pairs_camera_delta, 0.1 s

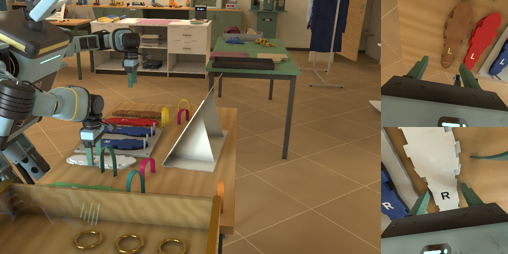R -353 113 1423, -2 94 35, -13 35 -93, 76. L -286 -218 1900, -1 94 35, -11 35 -93, 76. Base. Camera 636, 2 -93 -35

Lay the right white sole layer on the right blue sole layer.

R: position x=+0 y=-1 z=+0 grip=-31 | L: position x=+0 y=+0 z=+0 | base forward=+0 left=+0 turn_left=+0.0
